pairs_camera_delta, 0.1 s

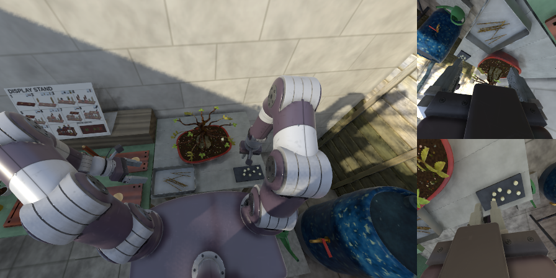R 197 89 799, 1 49 87, 99 8 -5, 19. L -306 149 688, 62 28 74, -52 -56 65, 94. Base. Camera 881, 0 -55 -83

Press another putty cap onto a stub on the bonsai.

R: position x=+33 y=+36 z=+31 rotation rx=-0.1 ry=+3.6 rz=+5.4 | L: position x=+0 y=+0 z=+0 grip=+1 | base forward=+0 left=+0 turn_left=+0.0
